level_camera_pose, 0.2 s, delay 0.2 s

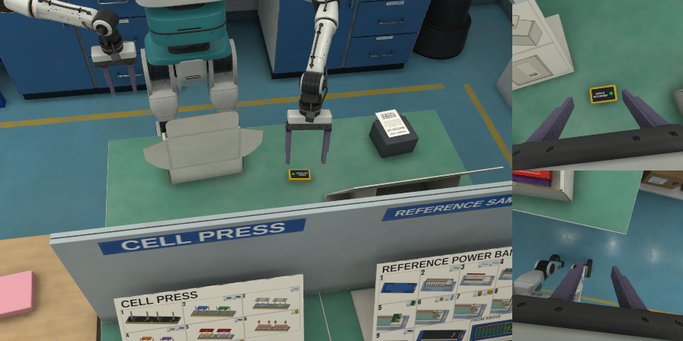R -403 1120 1150, 0 100 0, -98 0 -21, 58. L 195 1192 925, 1 94 -34, -100 0 -4, 102. Base. Camera 1272, 3 81 59, 100 -3 0
R399780538500600500402500479058 L549798481501594466400500496102 B500500500

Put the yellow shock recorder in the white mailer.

L546802479
